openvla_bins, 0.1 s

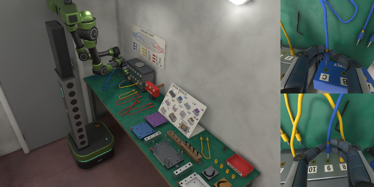R -138 -140 2371, 8 71 70, -63 -50 59, 7, tips 0 -10 142, 12 13 145, -12 15 146. L -258 -282 2498, 15 87 48, -51 -35 79, 7, tips 0 12 143, 12 -11 146, -12 -13 146. Base. Camera 2150, -1 -82 -57

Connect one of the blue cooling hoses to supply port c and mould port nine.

128 128 128 128 128 128 0 128 128 128 128 128 128 128 128 128 128 128 128 128 128 128 0 128 128 128 128 128 128 128 128 128 128 128 128
